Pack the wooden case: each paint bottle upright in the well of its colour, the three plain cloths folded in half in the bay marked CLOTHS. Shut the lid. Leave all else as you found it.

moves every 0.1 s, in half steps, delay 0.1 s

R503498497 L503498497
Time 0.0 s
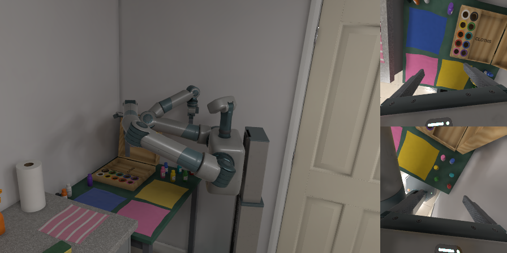C519 R509684742500600500504500600128e445656706 L423694676500600500504500600128e447634594

B501503495
B502512482
B504523464
B506533449
B508539439
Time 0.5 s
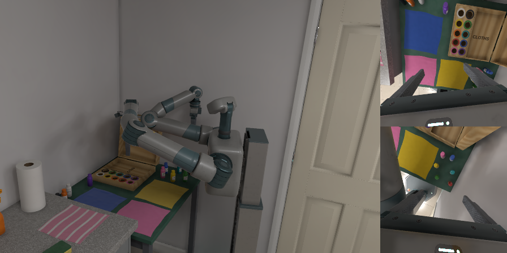C519 R515685740500600499511500599128e447656707 L424694680500600500511500599128e443634596

B509542435
B509540437
B508534445
B506526458
B503516474
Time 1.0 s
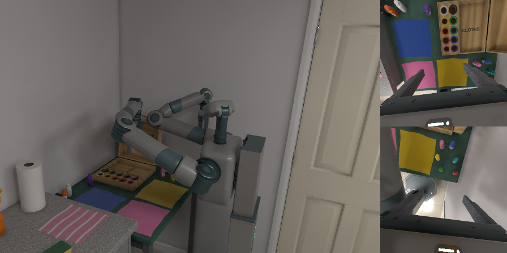C519 R530684728500600500533500594128e457656712 L428694690500600500533500595128e429634605

hold
hold
hold
hold
hold
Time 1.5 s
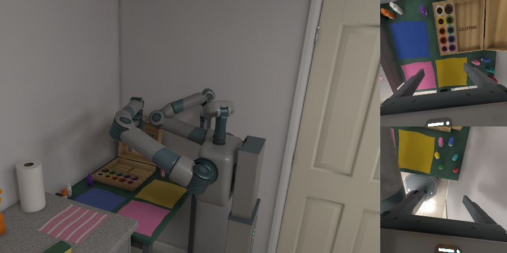C519 R532684727500600500536500593128e460656713 L430694692500600500535500593128e426634607

hold
hold
hold
hold
B502500500
B511500500
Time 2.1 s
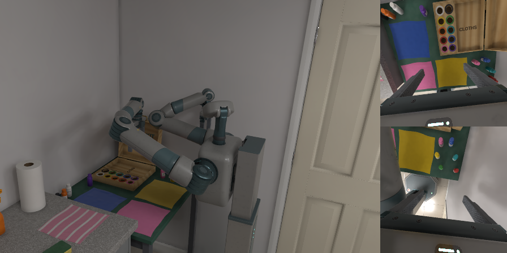C519 R532684727500600500536500593128e460656713 L429694691500600500535500594128e426634607

B523500500
B532500500
B532500501
B525500501
B512500500
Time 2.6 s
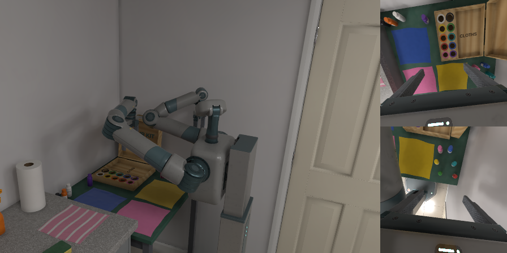C519 R520685732500600500536500593128e448657717 L417695696500600500535500594128e415635611

hold
hold
hold
hold
hold
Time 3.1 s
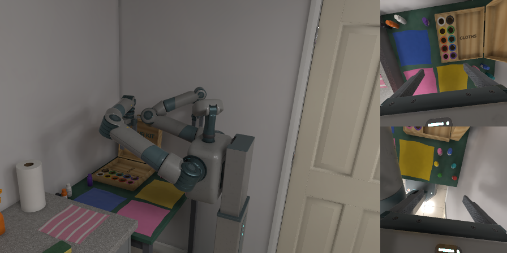C519 R520684732499600500536500593128e446655719 L417693696500600500535500594128e412634612

hold
hold
hold
hold
hold
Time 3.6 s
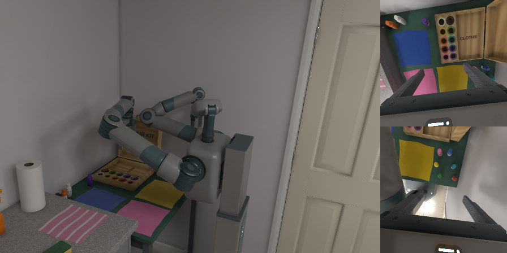C519 R518684732500600500536500593128e446656718 L416694697500600500535500594128e412634612

hold
L485504495503502503460
L468510491504504507460
L441518485506508513460
L419526481507510517460
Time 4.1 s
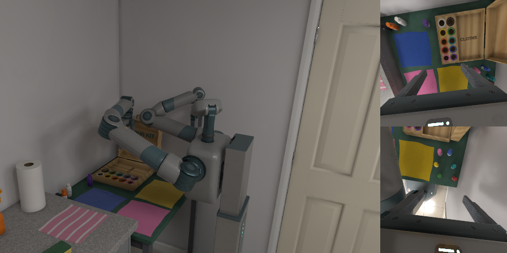C519 R518684732500600500536500593128e446656718 L413695696499600501536500593096e412635611

L398536479510512520500
L384544478511514525500
L378554480513516526500
L378562483513516526500
L383574489513516526500
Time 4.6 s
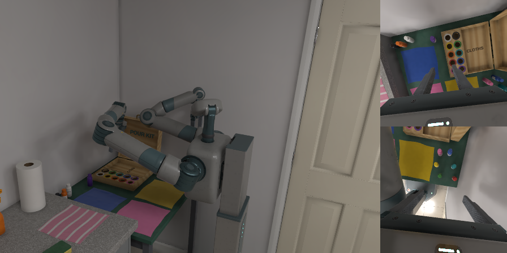C519 R518684732500600500536500593128e446656718 L394702693485599508544499590056e407640603

L391582495514514525500e474556464
L404586500513512523500
L418582504513510521500
L434574508510508518500
L447564507508506515500
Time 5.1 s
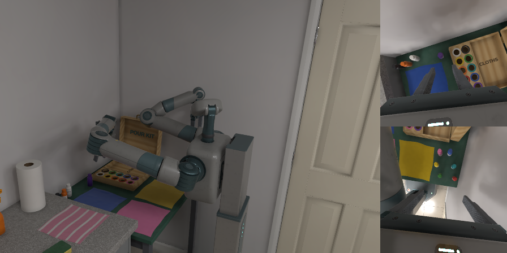C519 R518684732500600500536500593128e446656718 L373718692471594518552500585056e402650595

L460548506508504512500
L473536503505504509500
L484520501
L494510500
hold
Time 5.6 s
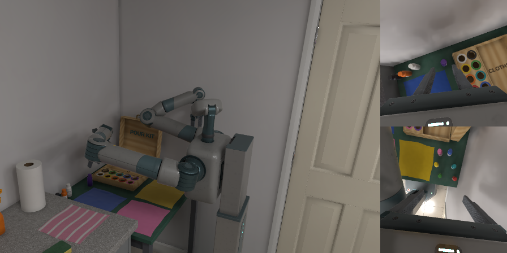C519 R518684732500600500536500593128e446656718 L364728693465591523555500584056e400657594

hold
hold
hold
hold
L503496497
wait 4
L497508503
L490520506500502500500
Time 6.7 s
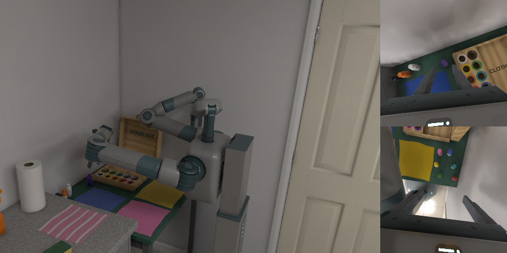C519 R518684732500600500536500593128e446656718 L364729693465591523555500583056e400657594

L481538514500504500500
L473550518
L468566521501506501500
L466578522501506501500
L471582518
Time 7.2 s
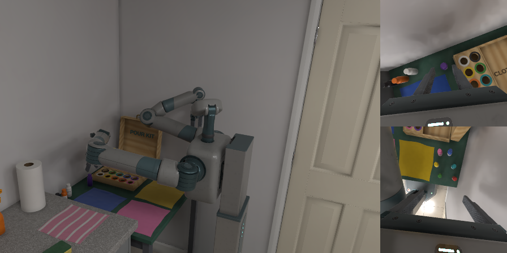C519 R518684732500600500536500593128e446656718 L359738696466591524557500582056e400663597

L478580514501504501500
L487570506
L493560504
L497546503
L501534501
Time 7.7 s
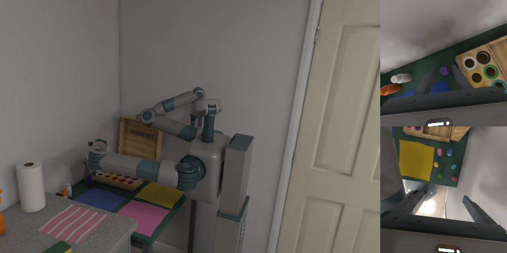C519 R518684732500600500536500593128e446656718 L355753699466591525559500581056e400673601

L501520499
hold
hold
hold
L501498499
hold
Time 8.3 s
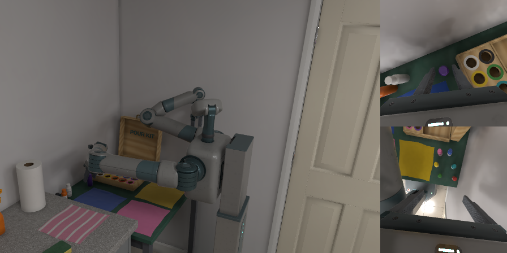C519 R518684732500600500536500593128e446656718 L355756699466590525559500581056e400676602

L501498499500500500496
hold
L501498499500500500496
hold
L501498499500500500496
hold
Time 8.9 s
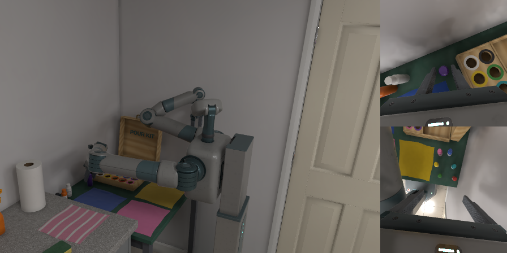C519 R518684732500600500536500593128e446656718 L355756699466591525559500581049e400676602

L503498497500500500496
hold
L501498499500500500496
L501496499
L501496499500500500496
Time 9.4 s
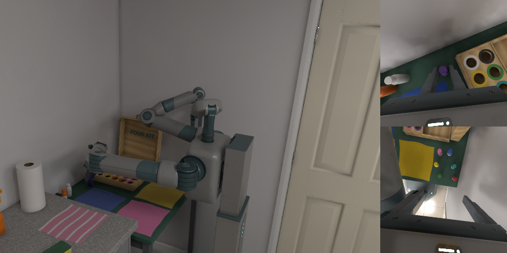C519 R518684732500600500536500593128e446656718 L355756699466591525559500581037e400676602

hold
L501498499500500500496
hold
L501498499500500500496
hold
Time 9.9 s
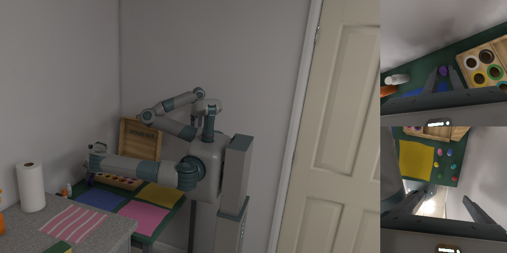C519 R518684732500600500536500593128e446656718 L355756699466591525559500581030e400676602

hold
L501480499
L503460497
L504430499
L513412499500502500500
L542408505500512500500
L576416513500522500500
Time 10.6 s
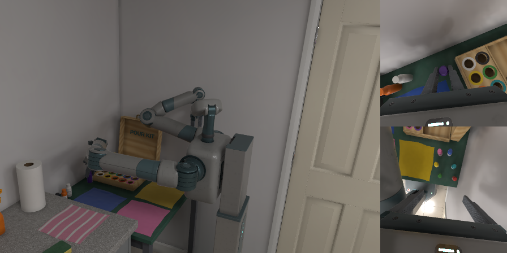C519 R518684732500600500536500593128e446656718 L355748699466591525559500581030e400671601

L608442519500532500500
L629464524501538499500
L640484525501540499500e500484494
L646492525500542500500e503484503
L649494526500544500500
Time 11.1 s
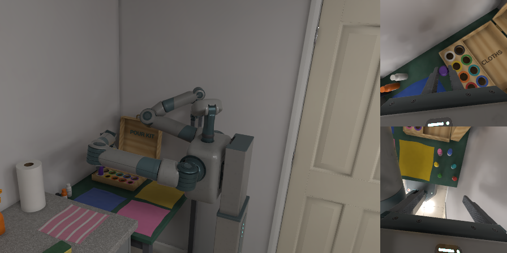C519 R518684732500600500536500593128e446656718 L375737703471590532574500567030e400664598

L652496526499544499500
L652496526499544499500
L649496526499542499500
L639498524500540500500
L626504521501538499500
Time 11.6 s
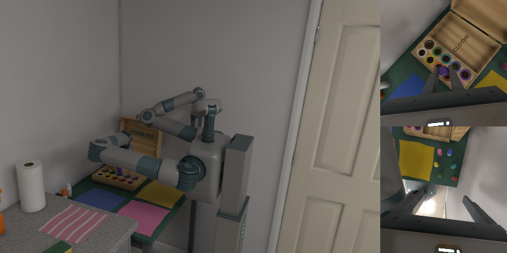C519 R518684732500600500536500593128e446656718 L404737709481591538590501543030e401661601

L600518516501530499500
L573532510500522497500
L545540505
L523538501500506500500
L510526499
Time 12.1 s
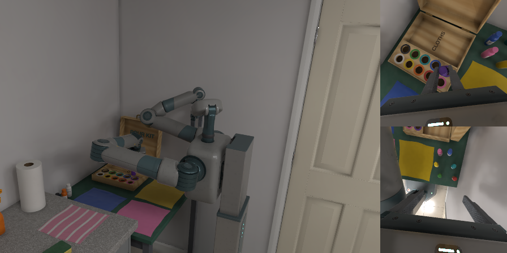C519 R518684732500600500536500593128e446656718 L423741713490591541597500525030e402664606

hold
hold
hold
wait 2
L501502499
L503508497
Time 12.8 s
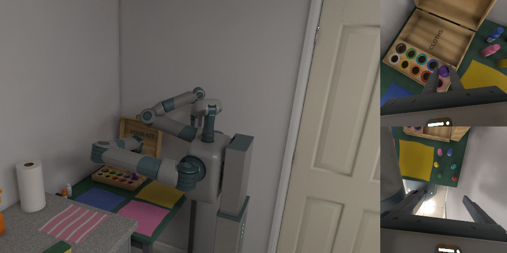C519 R518684732500600500536500593128e446656718 L424744713490591541597500524030e402666607

L503512497
L503512497
L501512499
L501512499
L501514499
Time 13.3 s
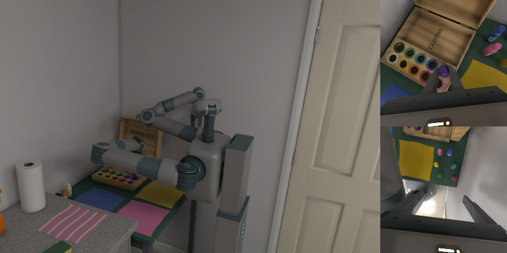C519 R518684732500600500536500593128e446656718 L424747713490591541597500524030e402668607

L500514497
L500514497
L500514497
L501514499
L501514499
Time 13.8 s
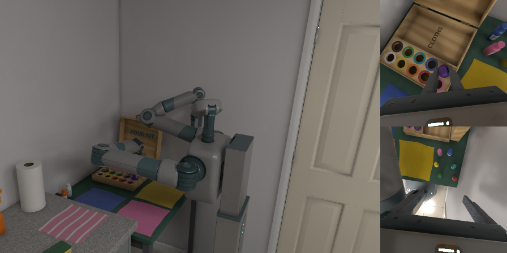C519 R518684732500600500536500593128e446656718 L424750713490591541597500524030e402670607

L501514499
L501512499
L503512497
L503512497
L502512496
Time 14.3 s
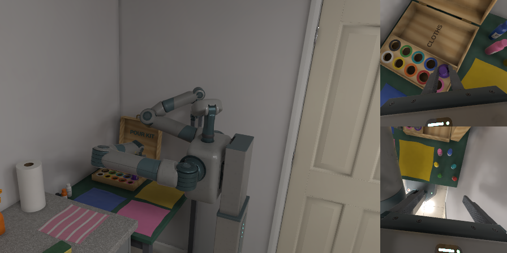C519 R518684732500600500536500593128e446656718 L424753713490591541597500524030e402672608

L501510499
hold
L501498499
hold
hold
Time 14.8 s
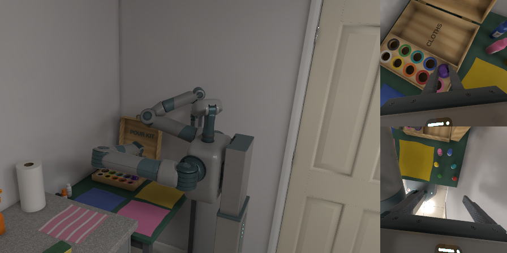C519 R518684732500600500536500593128e446656718 L424754713490591541597500524030e402673608

hold
hold
hold
L501498499500500500516
hold
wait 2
